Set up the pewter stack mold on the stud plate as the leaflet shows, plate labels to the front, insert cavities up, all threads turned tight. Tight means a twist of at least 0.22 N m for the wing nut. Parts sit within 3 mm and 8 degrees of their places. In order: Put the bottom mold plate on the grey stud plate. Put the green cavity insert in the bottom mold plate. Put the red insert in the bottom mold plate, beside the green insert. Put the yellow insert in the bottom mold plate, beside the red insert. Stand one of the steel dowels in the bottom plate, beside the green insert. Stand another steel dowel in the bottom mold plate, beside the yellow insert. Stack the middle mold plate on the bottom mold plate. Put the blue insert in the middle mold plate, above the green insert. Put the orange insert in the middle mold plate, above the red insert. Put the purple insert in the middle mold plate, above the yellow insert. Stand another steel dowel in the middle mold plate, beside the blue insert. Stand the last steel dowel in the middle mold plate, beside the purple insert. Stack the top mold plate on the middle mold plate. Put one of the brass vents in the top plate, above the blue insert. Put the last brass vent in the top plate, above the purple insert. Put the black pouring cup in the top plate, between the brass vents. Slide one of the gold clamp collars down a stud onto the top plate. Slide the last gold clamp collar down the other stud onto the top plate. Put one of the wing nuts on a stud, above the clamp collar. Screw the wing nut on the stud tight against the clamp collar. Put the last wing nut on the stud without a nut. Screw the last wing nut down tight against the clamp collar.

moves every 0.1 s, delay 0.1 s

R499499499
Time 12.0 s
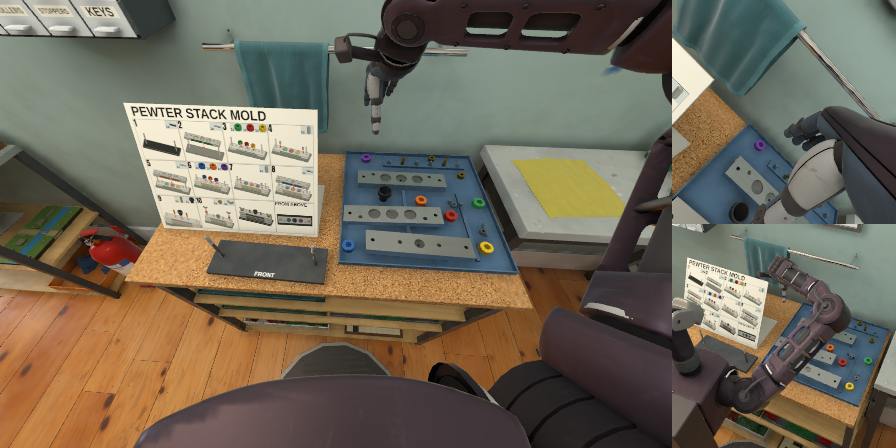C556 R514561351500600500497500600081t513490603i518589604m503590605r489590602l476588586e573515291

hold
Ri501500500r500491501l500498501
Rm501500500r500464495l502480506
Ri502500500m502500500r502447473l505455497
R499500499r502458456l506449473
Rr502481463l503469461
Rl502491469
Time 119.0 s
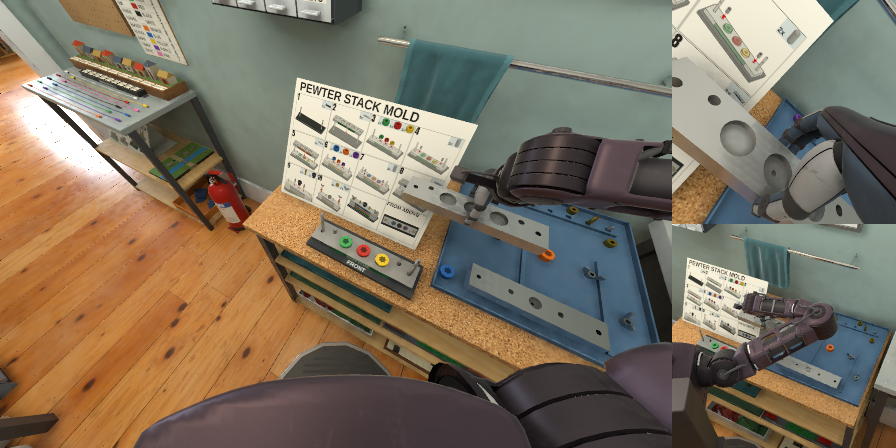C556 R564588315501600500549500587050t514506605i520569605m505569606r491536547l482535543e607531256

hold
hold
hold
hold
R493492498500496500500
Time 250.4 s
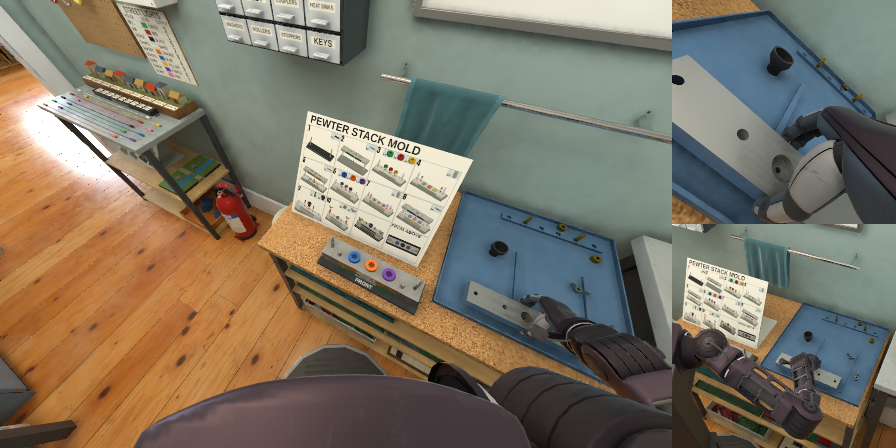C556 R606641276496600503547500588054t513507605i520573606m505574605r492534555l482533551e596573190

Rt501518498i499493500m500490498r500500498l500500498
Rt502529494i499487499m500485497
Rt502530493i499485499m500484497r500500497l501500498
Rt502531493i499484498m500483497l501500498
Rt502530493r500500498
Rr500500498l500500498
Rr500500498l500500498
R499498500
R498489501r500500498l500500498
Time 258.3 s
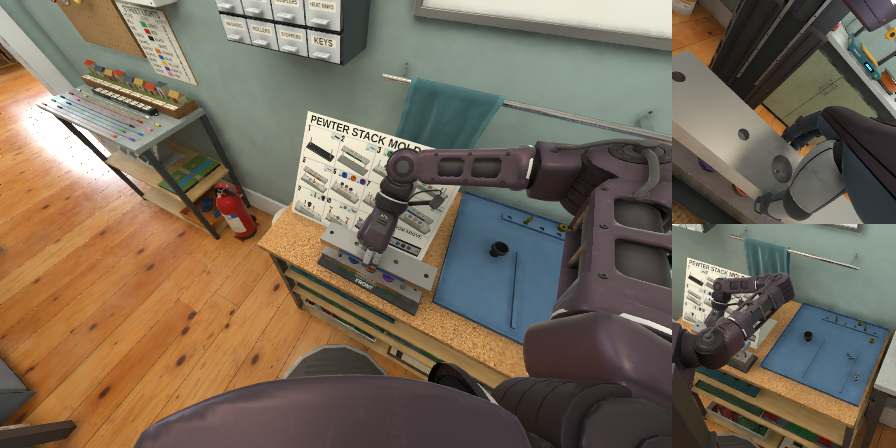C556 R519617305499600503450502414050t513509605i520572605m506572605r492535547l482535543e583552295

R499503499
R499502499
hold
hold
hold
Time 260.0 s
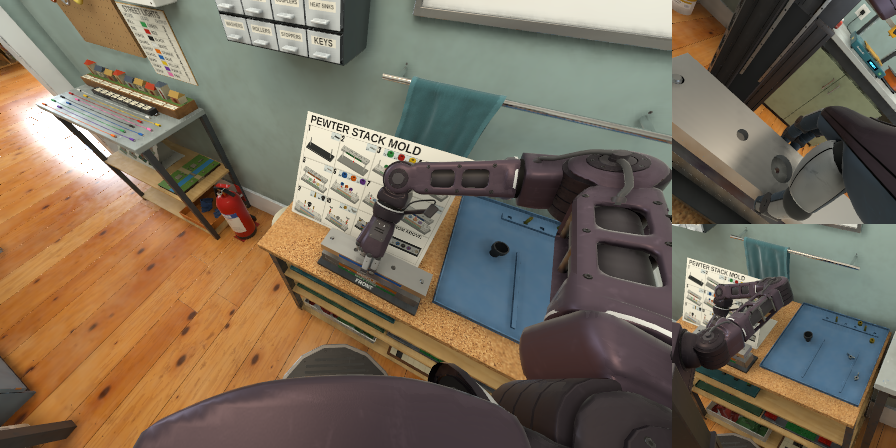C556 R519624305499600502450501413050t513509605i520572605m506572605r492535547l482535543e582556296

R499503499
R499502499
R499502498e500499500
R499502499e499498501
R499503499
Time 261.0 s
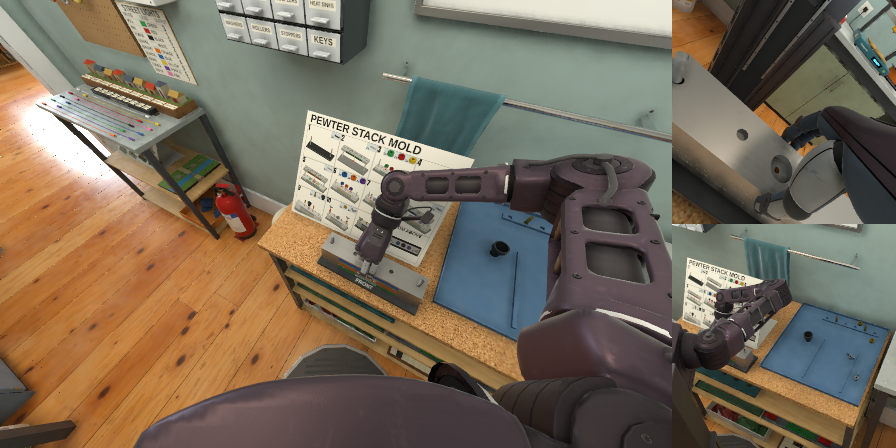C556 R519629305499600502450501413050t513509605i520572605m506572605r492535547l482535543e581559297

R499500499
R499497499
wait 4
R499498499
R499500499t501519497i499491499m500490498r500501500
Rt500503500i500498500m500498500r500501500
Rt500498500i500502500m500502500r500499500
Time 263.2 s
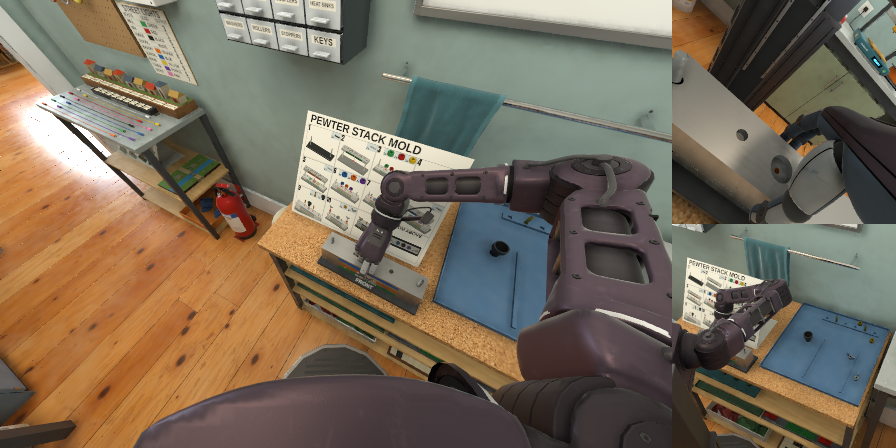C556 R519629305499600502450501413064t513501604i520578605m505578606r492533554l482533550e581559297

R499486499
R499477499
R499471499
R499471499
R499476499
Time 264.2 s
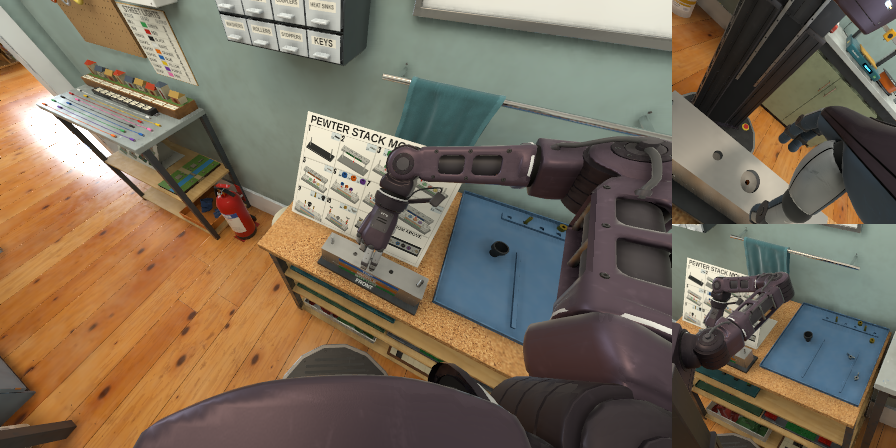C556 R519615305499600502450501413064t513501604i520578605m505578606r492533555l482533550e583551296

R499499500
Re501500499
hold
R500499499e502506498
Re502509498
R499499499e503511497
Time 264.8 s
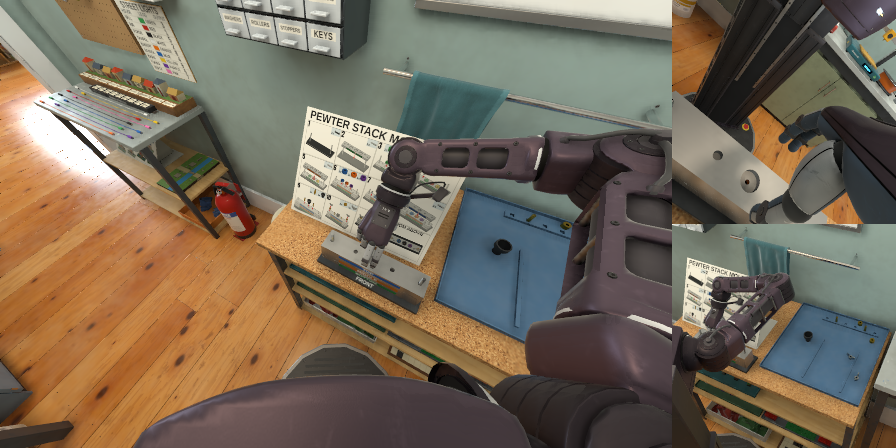C556 R519611305499600502450501413064t513501604i520578605m505578606r492533555l482533550e584548295

Re502510498
Re502510498
Re501508498
R499501499e501510497
Re501511498
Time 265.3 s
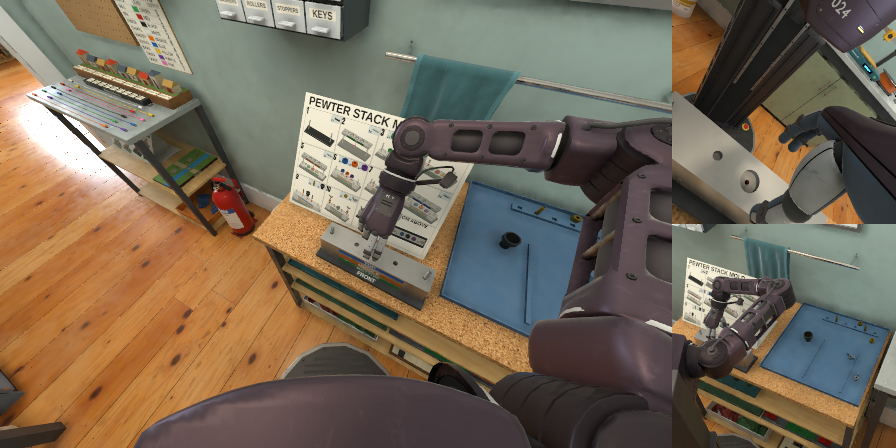C556 R519601305499600503450502413064t513501604i520578605m505578606r492533555l482533550e584544294

Re501508498
hold
hold
hold
hold
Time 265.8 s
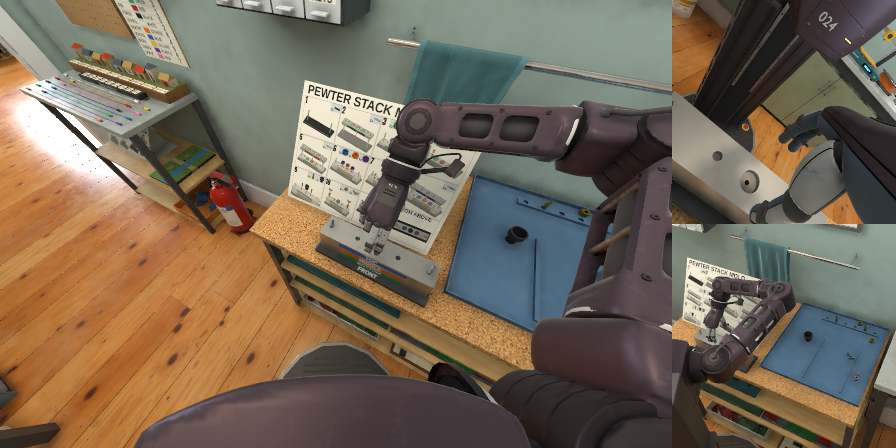C556 R519596305499600502450502413064t513501604i520578605m505578606r492533555l482533550e585542294

hold
hold
B497497503
B491490509
B484482517
B477474525
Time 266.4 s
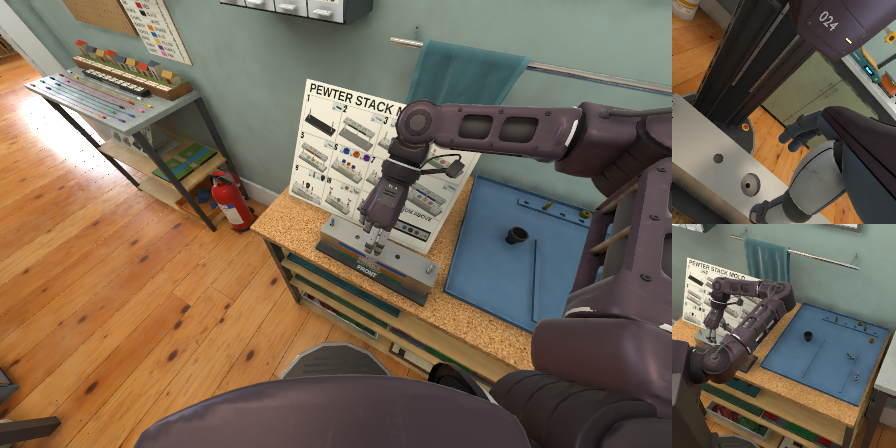C556 R520596305499600502450501413064t513501604i520578605m505578606r492533555l482533550e585542293

B471467532
B466460538
B463456541
B459452545
B457450547
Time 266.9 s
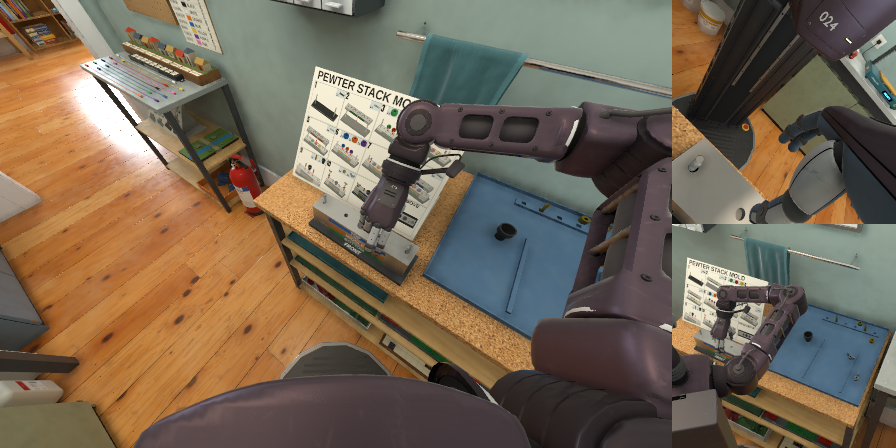C556 R519596305499600502450501413064t513501604i520578605m505578606r492533555l482533550e584542294

B458450547
B458450546
B460452544
B463456541
R499500500 B468463536
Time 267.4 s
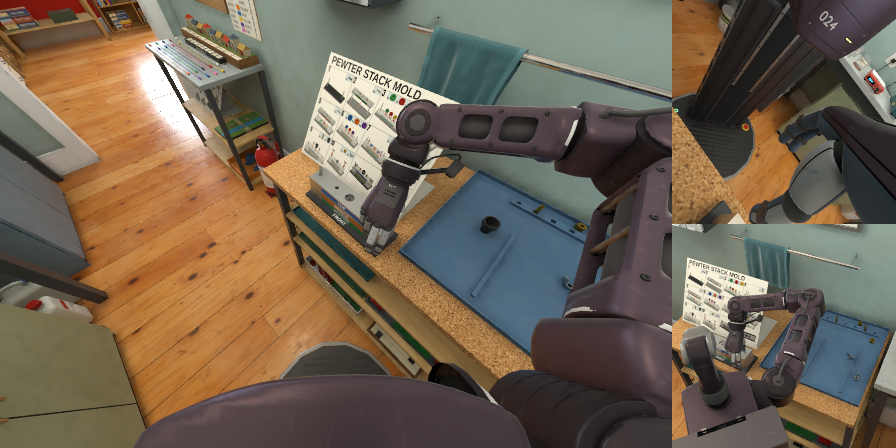C556 R519596305499600503450502413064t513501604i520578605m505578606r492533555l482533550e583542295

B473469530
B478475524
B485483516
B492492508
hold
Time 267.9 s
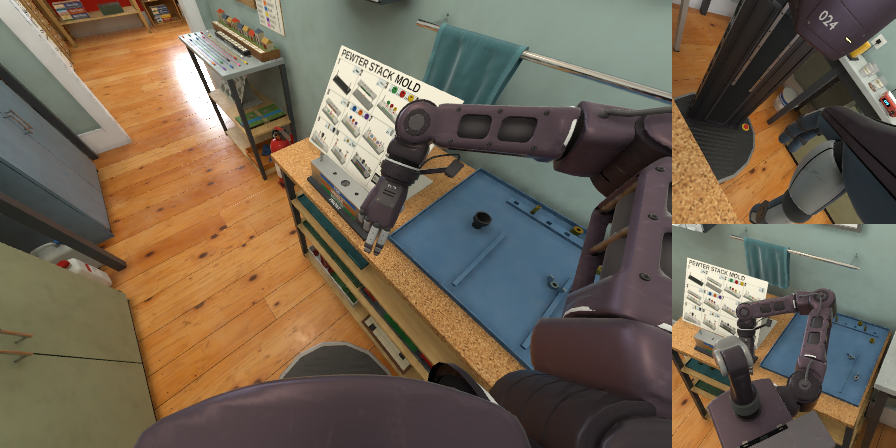C556 R519596306499600503450502413064t513501604i520578605m505578606r492533555l482533550e583542295

hold
hold
hold
hold
hold
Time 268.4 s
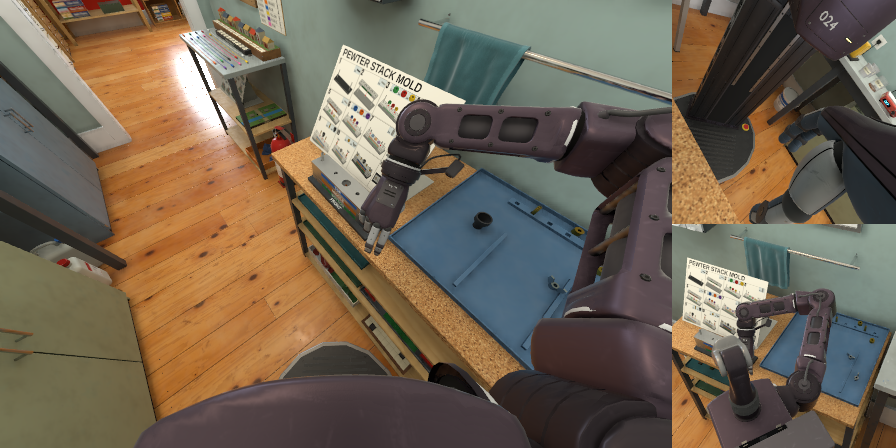C556 R519596305499600502450501413064t513501604i520578605m505578606r492533555l482533550e585542294

hold
R502500500500504500500t500509500i500493500m500493500
R506500500500508500500t500514500i500488500m500488500e508494492
R510499499500513500500t500513500i500488500m500488500e514492486
R513499499500517500500t500511500i500488500m500488500e518495482
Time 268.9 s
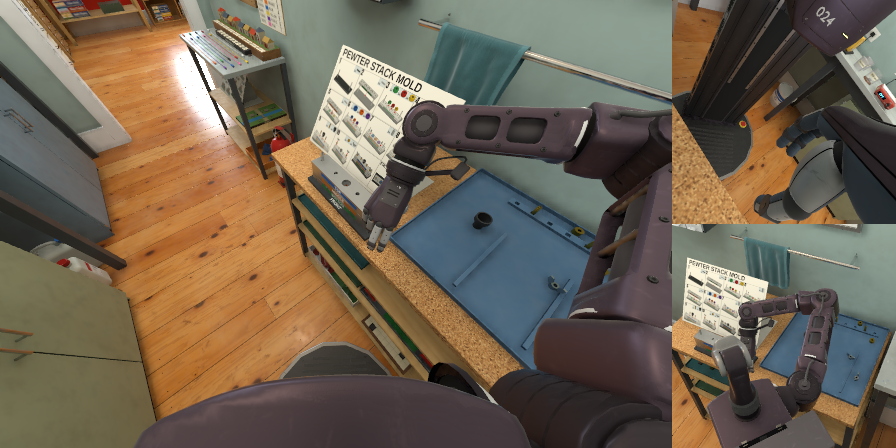C556 R521597306499600503444501417045t513511604i520569605m505569606r492533555l482533550e586541292

R515499500500519501500t500510500i500488500m500487500
R516500500500519501500t500509500i500495500m500494500
R516500500499520500500t500502500i499495500m500495499
R516500501499520500500t500503500
R516499501500520500500t500505499i499495499m500495499
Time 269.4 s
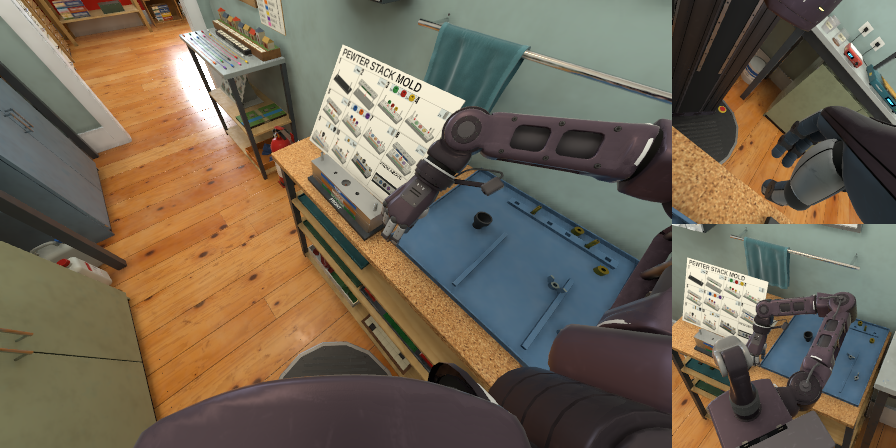C556 R529596306499600502419500441021t513522604i520556606m505556605r492533555l482533550e596541282

R516500500500520500500t500502500i500499500m500499500
R516500500500519500500t500508498i500495499m500496499r500500499l500500499
R517500501500519500500t500499500i501501500m500501500r500500501l500499500
R517500501500520500500r500500501
R517500500500520500500l500500501
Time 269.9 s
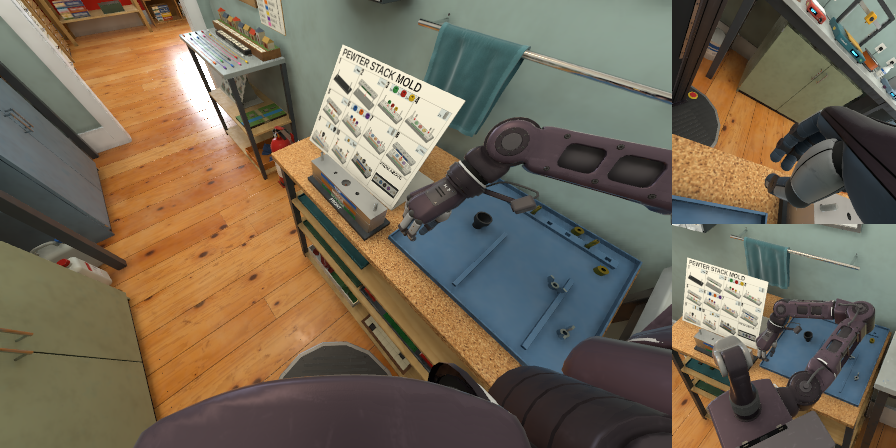C556 R538596307499600502404500473013t513527604i520553605m505553604r492533555l482533550e605544269

R517500500499520500500
R517500501499520500500
R518501501500519500500
R519501501500519500500
R518500501500520500500
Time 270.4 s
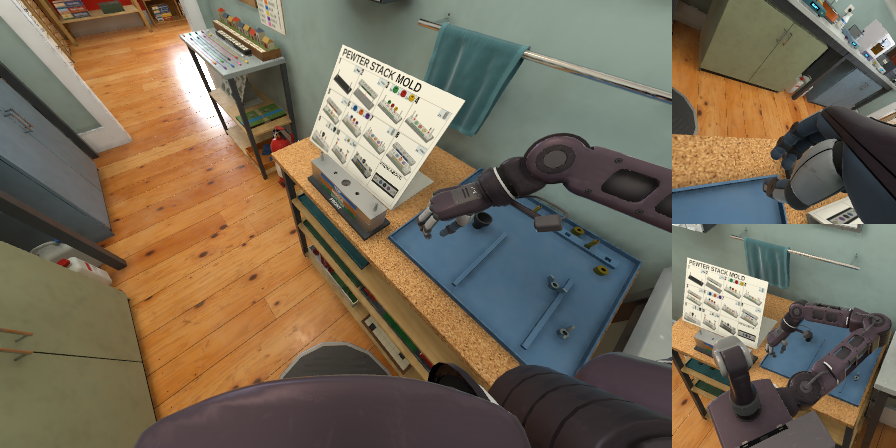C556 R548597307499600502400499508017t513525604i520554605m505554605r492533556l482533550e610548256

R518500501500520500500
R519501501500520500500
R520501501500520500500
R520501501500520500500
R520501501500519500500
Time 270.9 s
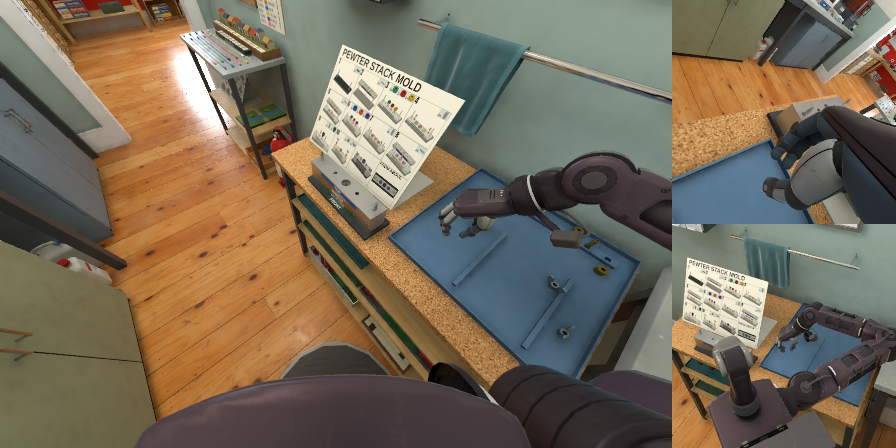C556 R558597308499600502410499543017t513525604i520554605m505554605r492533556l482533550e613553243

R520502501500519500500
R521502501499520500500
R521501501499520500500e499511481
R521501502500520500500e499510483
R522502502500520500500
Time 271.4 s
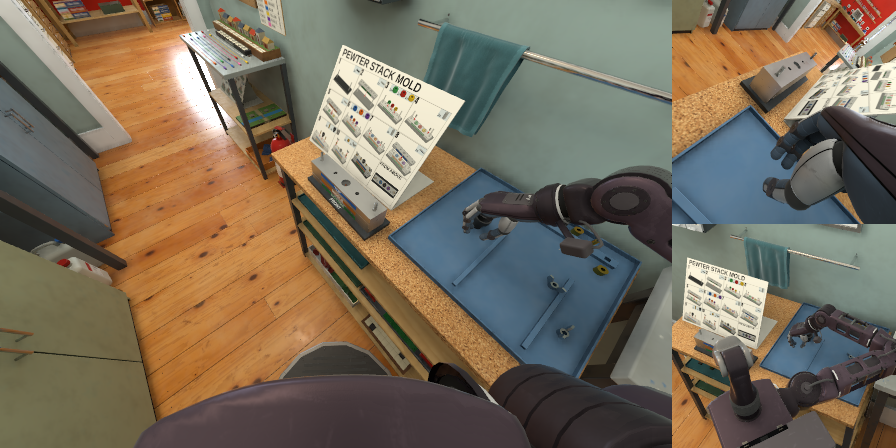C556 R569598308499600501430498572017t513525604i520554605m505554605r492533556l482533550e613558233

R523503501500520499500
R523502501500519499500
R524502501500519500500
R525502502500520500500
R525503502500520500500
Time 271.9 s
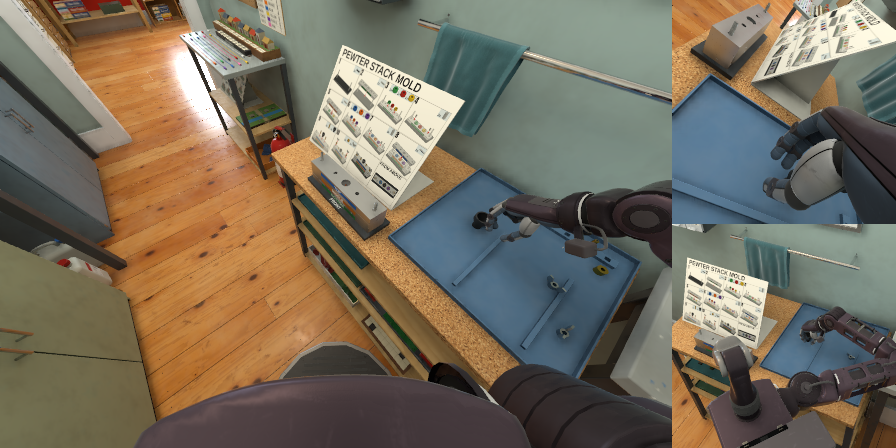C556 R582600309499600501460498592017t513525604i520554605m505554605r492533556l482533550e612561225

R525503502499519500500e498506493
R526503502499520499500
R528503502500520499500
R528504502500520500500
R530504502500520500500
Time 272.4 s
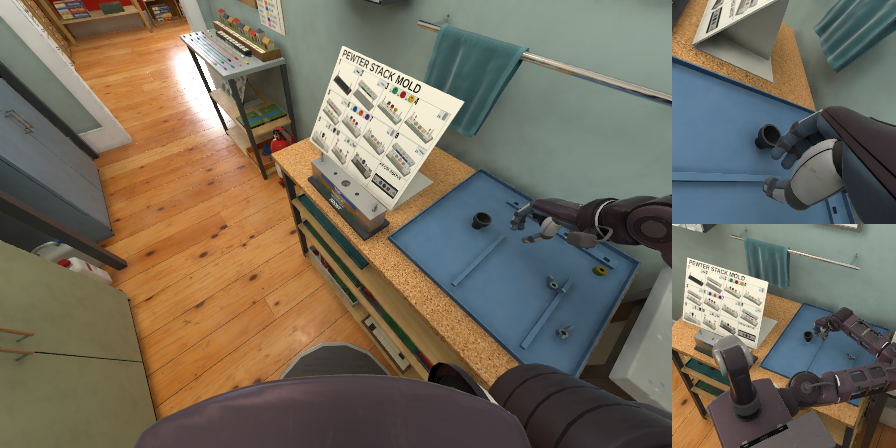C556 R596602310499600501494499600017t513525604i520554605m505554605r492533556l482533550e612563221

R531505502500519499500
R532506502500519499500
R534506502499520499500e500503502
R536506503499520500500
R538506503500520500500
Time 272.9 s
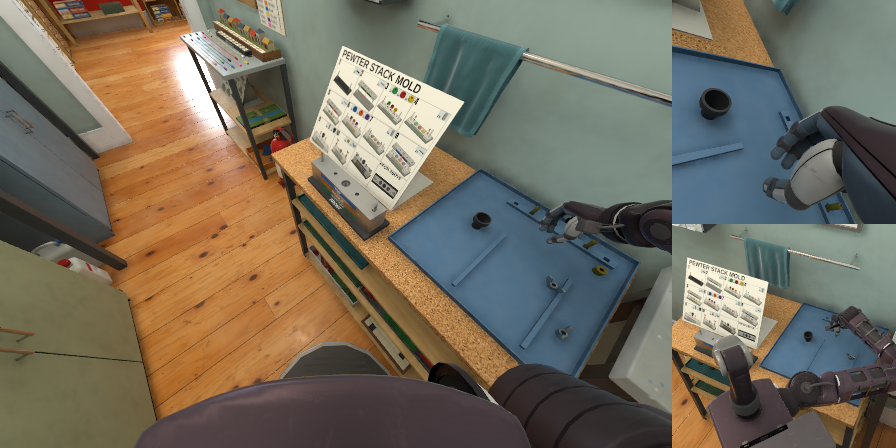C556 R614605311499600500530500596017t513525604i520554605m505554605r492533556l482533550e611563221

R541507503500520499500
R544508503500520499500
R547509503500519499500
R550511503500519499500e503495519
R548511503500517499500e502496519
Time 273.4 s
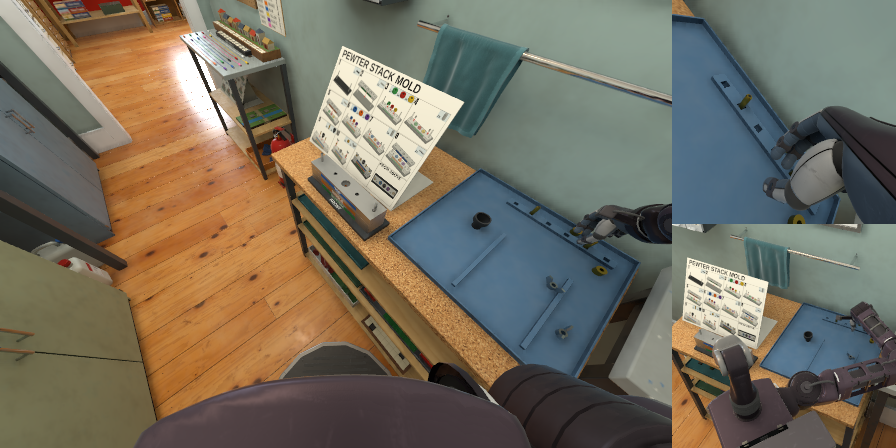C556 R637609312499600500561500579017t513525604i520554605m505554605r492533556l482533550e612561225

R543509504500513499500
R532506503500509499500
R521504501500506499500
R510502501
hold
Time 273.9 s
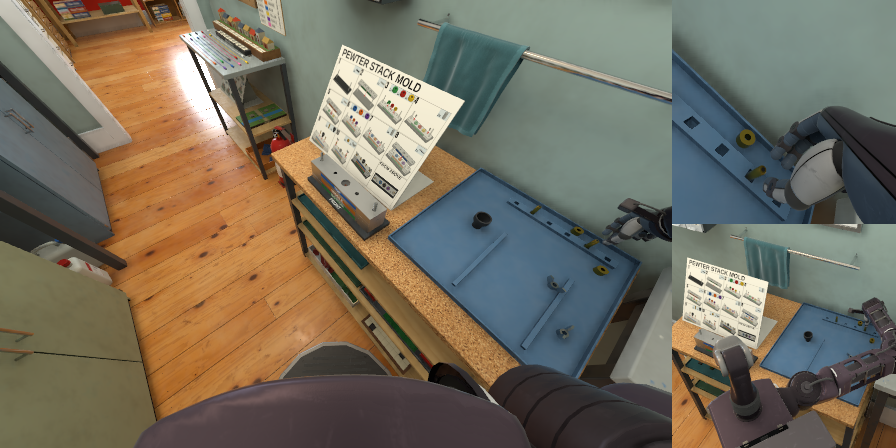C556 R655613313499600500575501567017t513525604i520554605m505554605r492533556l482533550e613558234

hold
R498499500
hold
R498502501
R496507504
R495512504
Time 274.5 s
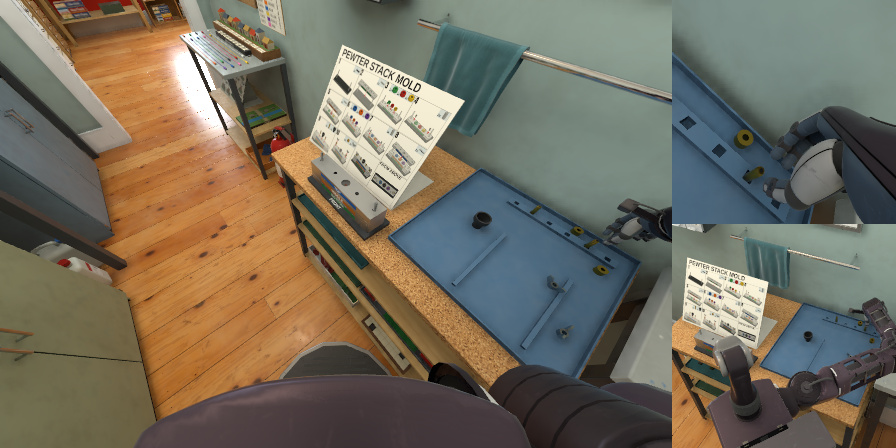C556 R655613313500600500575500567017t513525604i520554605m505554605r492533556l482533550e613558235

R496514503
R498514501
R499510500
R499506500
hold
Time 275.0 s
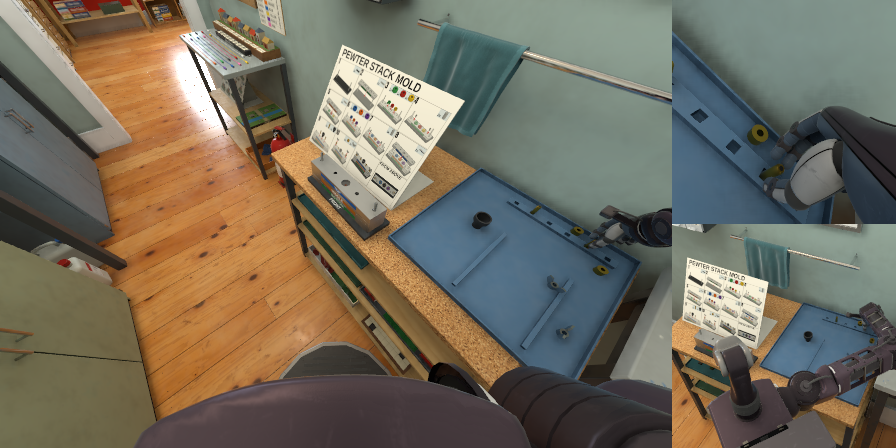C556 R654620314500600500575500567017t513525604i520554605m505554605r492533556l482533550e613557238

hold
hold
Rt500504500i500496500m500496500
hold
Ri500496500m500496500
Rt500503500i500496500m500496500
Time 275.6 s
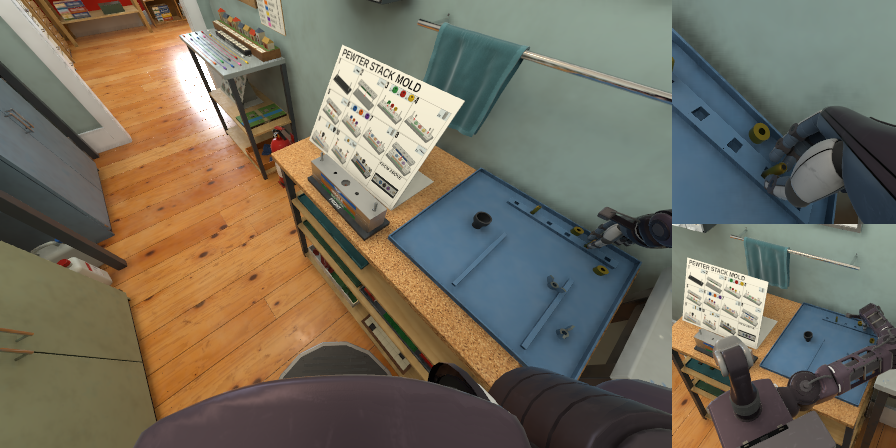C556 R654621314500600500575500567010t513528604i520551605m505551605r492533556l482533550e613557238

Ri500496500m500496500
Rt500503500i499495500m500496500
Rt499503500i499495500m500496500
Rt499499500i500495500m500501500
Rt500503499i500499499m500499499r500500499l500500499
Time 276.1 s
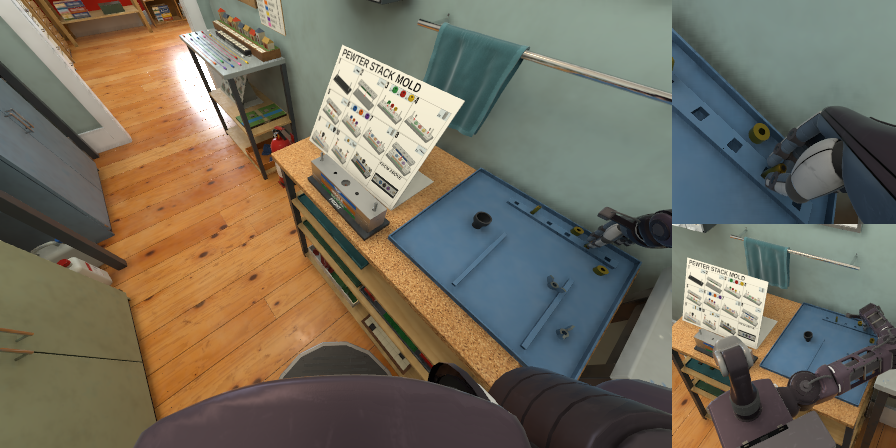C556 R654621314500600500575500567004t513530605i520546606m505546606r492533556l482533550e613557238

Rt501508497i499498498m500497498r500500498l500500498
Rt501507498i499500499r500500497
Rt501505499m500497499l501500498
Ri499498499r500500498l501500498
Ri499497499r500500498
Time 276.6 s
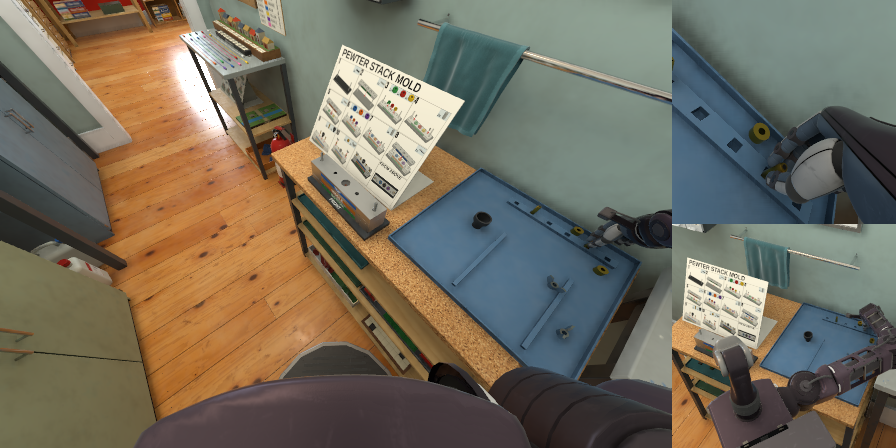C556 R654621314500600500575500567003t513531604i520546605m505547605r492533553l482533548e613557238

Rl500500498
Rr500501498
Rl500501499
Rt500505498l500501499
R499500500r500501499
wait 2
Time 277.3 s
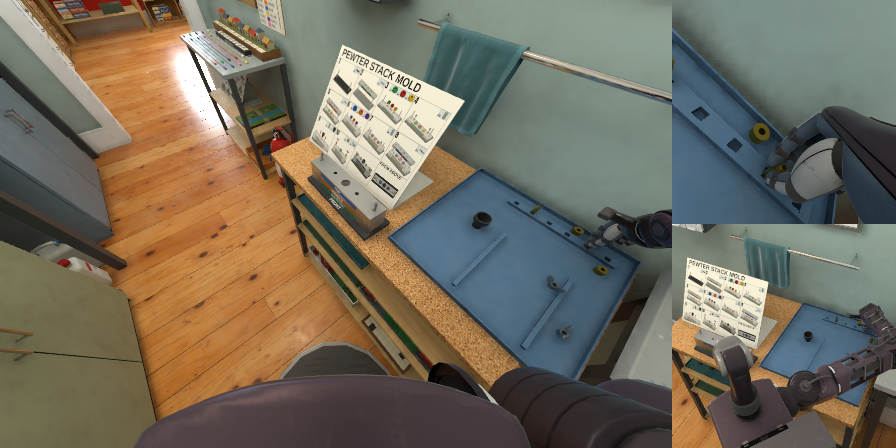C556 R654621314500600500575500567003t513531604i520546605m505546605r492535550l482534545e613557238

R498489501t500506499m500497499
R497477502r499500499
R491467508l500501499
R483462515500499500500t500506498m500496498
R473464524500497500500r500501499
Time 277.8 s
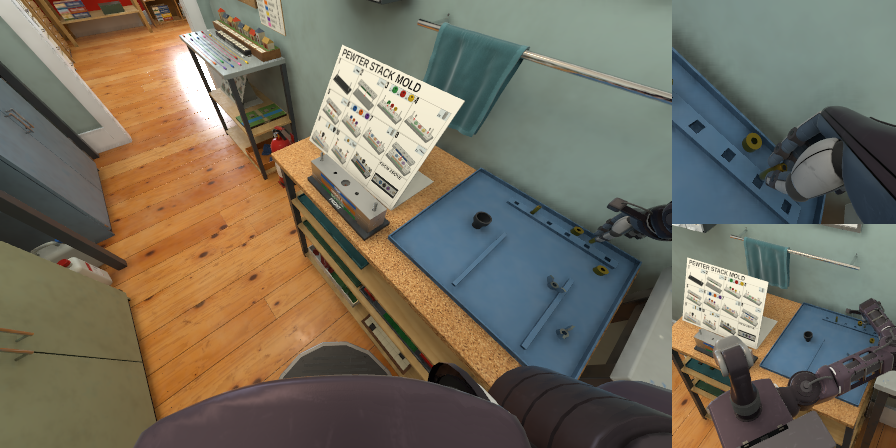C556 R652613316500600500575500567002t513531604i520546605m505546605r491535549l482534545e613557237

R465468530500497499500
R461470533500497499500
R460471532500496500500
R459471531500496500500
R458471530500497500500
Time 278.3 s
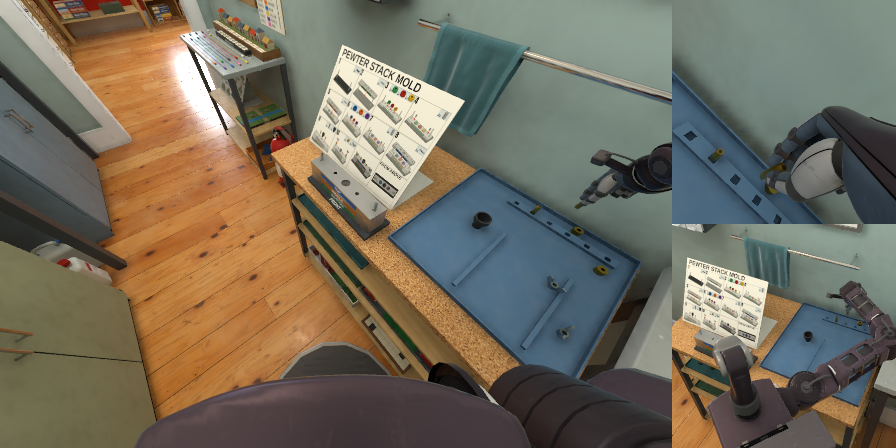C556 R636596330500600501571499571002t513531604i520546605m505546605r491536548l482535544e612552245

R457471529500497500500
R456471528500496500500
R456471526500496500500
R455472525501496500500e488481526
R454472523501496500500e486477525
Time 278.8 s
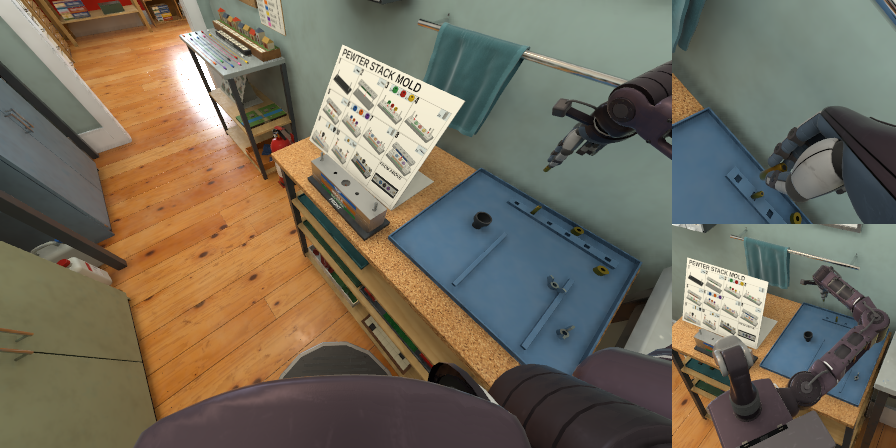C556 R614582345501600501566499575002t513531604i520546605m505546605r491536548l482535544e609545260

R453472522500496500500e482472527
R453472520500496500500e479467525
R453472519500496500500e477467522
R451472517501496500500e475469522
R450475516501496500500e473472521
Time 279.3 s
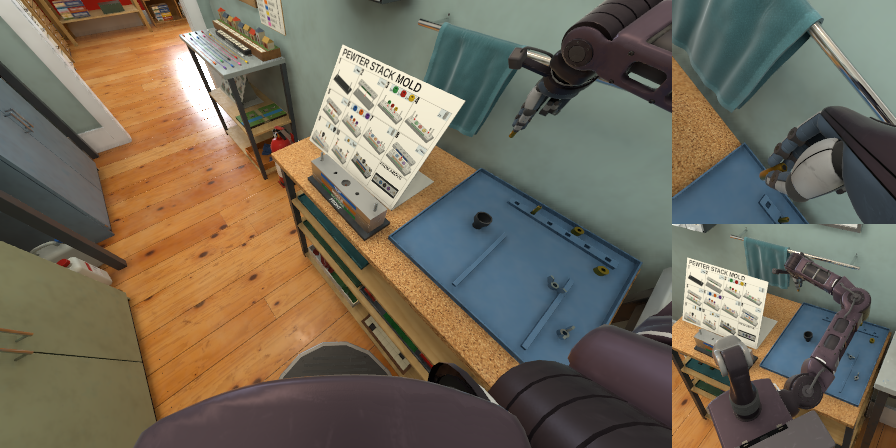C556 R591568357501600501561499579002t513531604i520546605m505546605r491536548l482535544e599530273

R448482514501496500500e472477521
R445489513500496500500e469478520
R443496512500496500500e468482521
R443501510501496500500e469489522
R445512507501496500500e473497520
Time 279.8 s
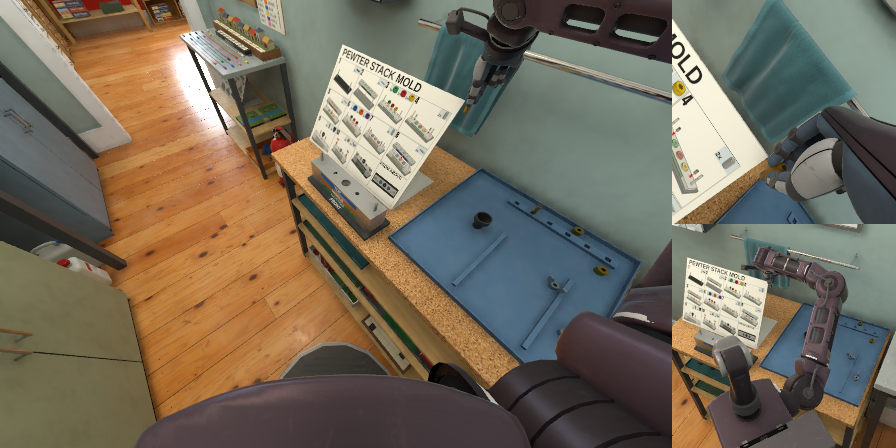C556 R564560365501600502555498583002t513531604i520546605m505546605r491536548l482535544e583517284

R447521505501496500500e473501521
R450527504500496500500
R451530502500497500500
R452533500501497500500
R452532499501496500500
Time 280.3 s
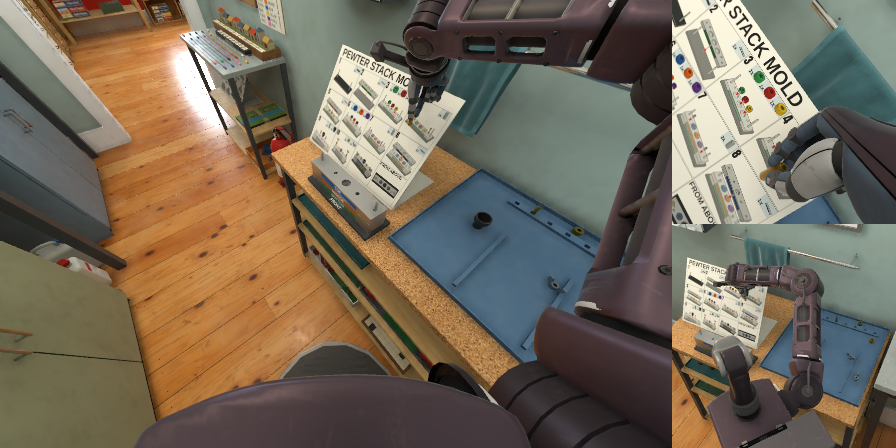C556 R537571368501600502550497587002t513531604i520546605m505546605r491536548l482535544e569518295

R452533498501496500500e468510518
R452533497500497500500
R453532495500497500500
R453531494501497500500
R458530494501497500500
